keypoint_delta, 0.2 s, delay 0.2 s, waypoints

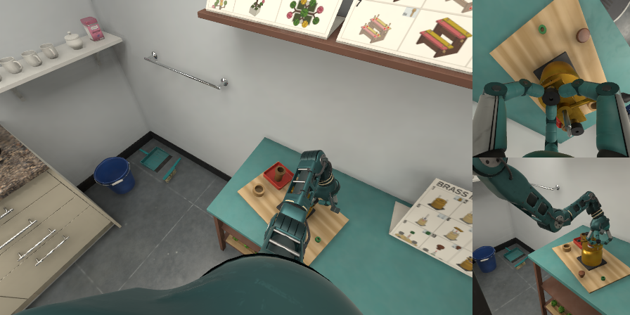R 311 749 369, 0 100 -1, -93 0 38, 27, tips 0 -22 135, 19 11 135, -19 11 136. Base. Camera 918, 0 78 62, 100 0 0

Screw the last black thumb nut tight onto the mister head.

R500499499485501514517501491t500509496i489493495m513493493 B500500501
